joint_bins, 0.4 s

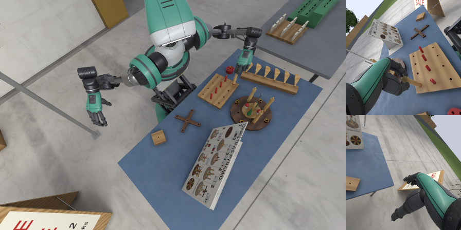R joints -52 30 130 137 -86 110 -155, 111 -508 1075, 0 0 -100, 67 -74 0, 96, tips 15 -12 123, 21 106 124, 4 106 125, -13 107 122, -28 104 102. L joints 20 61 12 125 98 -92 -33, 395 260 932, -1 0 -100, -34 94 0, 14, tips 15 -30 124, 23 -60 125, 6 -58 125, -10 -40 59, -21 -40 53. Torso joints 179. Base. Camera 686 -471 1744, -41 24 -88, 70 70 -13

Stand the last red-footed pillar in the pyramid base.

128 128 128 128 128 128 128 255 128 128 128 128 128 128 128 128 128 128 128 128 128 128 128 222 117 49 100 129 118 137 0 128 126 127 128 128 128 128 129 127 128 127 127 128 127 127 128 128 128 128
